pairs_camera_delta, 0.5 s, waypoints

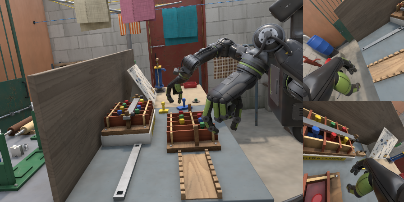R 126 -2 1299, 10 97 23, -73 -9 68, 34, tips 15 22 124, 23 72 125, 6 72 125, -10 40 66, -22 39 60. L 180 63 611, 10 96 24, 99 -12 8, 33, tips 15 -23 125, 23 -71 126, 7 -71 125, -10 -40 66, -22 -39 59. Base. Camera 436, -9 -97 -24

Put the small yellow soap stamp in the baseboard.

R: position x=-55 y=-28 z=+196 rotation rx=+0.7 ry=+6.1 rz=+1.4 thumb thumb_x=+0 thumb_y=+0 thumb_z=+0 middle middle_x=+0 middle_y=+0 middle_z=+0 ring ring_x=+0 ring_y=+0 ring_z=-1 little little_x=+0 little_y=+0 little_z=+0 | L: position x=+0 y=+0 z=+0 grip=+1 thumb thumb_x=+0 thumb_y=+0 thumb_z=+0 index index_x=+0 index_y=+0 index_z=+0 middle middle_x=+0 middle_y=+0 middle_z=+0 ring ring_x=+0 ring_y=+0 ring_z=+0 little little_x=+1 little_y=-1 little_z=-1
